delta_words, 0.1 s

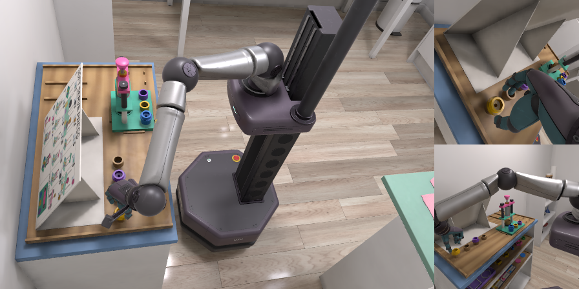R -106 1032 501, 0 100 0, -66 0 75, 51, tips 15 13 124, 24 80 125, 6 80 125, -10 40 66, -21 39 60. Base. Camera 1116, 14 79 59, 98 -17 0

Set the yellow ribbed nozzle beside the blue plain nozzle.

R left 1 down 15 tipaway 0t500500500i500501500m500500500r500500500l500500500
